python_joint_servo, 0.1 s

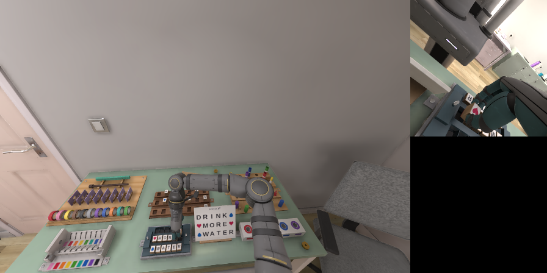R joints 22 78 84 99 -42 86 -98, 313 235 75, 0 0 -100, -98 17 0, 17, tips 12 24 104, 17 53 106, 4 54 105. Torso joints 510. Base. Camera 29 151 724, 84 -8 -53, -9 -100 0
arm.servo_j([0.378, 1.369, 1.458, 1.724, -0.740, 1.500, -1.718])
arm.gripper.move(0.017)
arm.move_thumb(0.012, 0.024, 0.104)
arm.move_index(0.017, 0.053, 0.106)
arm.move_middle(0.004, 0.054, 0.105)
torso.move(0.510)
base.move(0.000, 0.000, 0.000)

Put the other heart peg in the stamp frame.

arm.servo_j([0.327, 1.394, 1.449, 1.701, -0.778, 1.571, -1.816])
arm.gripper.move(0.002)
arm.move_thumb(0.015, 0.043, 0.098)
arm.move_index(0.017, 0.039, 0.101)
arm.move_middle(0.004, 0.047, 0.103)
